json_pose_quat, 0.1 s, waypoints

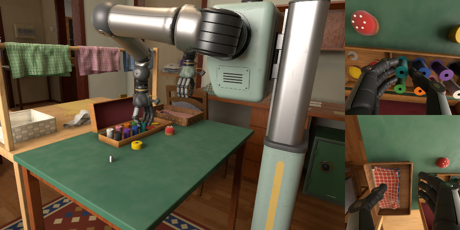R 401 -269 170, -1 1 -100, 1 100 1, 69, tips 0 -44 145, 23 43 146, 0 43 147, -23 43 146. L 489 -3 57, -1 -3 -100, 8 100 -4, 26, tips 0 21 145, 23 -17 146, 0 -23 148, -23 -17 146. Base. Camera -148 809 389, 49 -83 -27, -85 -52 4
{"right": {"position": [0.401, -0.269, 0.170], "rotation": [0.005, -0.004, -1.000, -0.003], "gripper": 0.069, "thumb": [0.000, -0.044, 0.145], "index": [0.023, 0.043, 0.146], "middle": [0.000, 0.043, 0.147], "ring": [-0.023, 0.043, 0.146]}, "left": {"position": [0.489, -0.003, 0.057], "rotation": [0.004, -0.043, -0.999, 0.018], "gripper": 0.026, "thumb": [0.000, 0.021, 0.145], "index": [0.023, -0.017, 0.146], "middle": [0.000, -0.023, 0.148], "ring": [-0.023, -0.017, 0.146]}, "base": [0.000, 0.000, 0.000]}

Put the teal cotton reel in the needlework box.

{"right": {"rotation": [0.005, 0.002, -1.000, -0.002], "gripper": 0.070}, "left": {"position": [0.490, -0.002, 0.058], "rotation": [0.003, -0.043, -0.999, 0.023], "thumb": [0.000, 0.021, 0.144], "middle": [0.000, -0.022, 0.147], "ring": [-0.023, -0.019, 0.146]}}
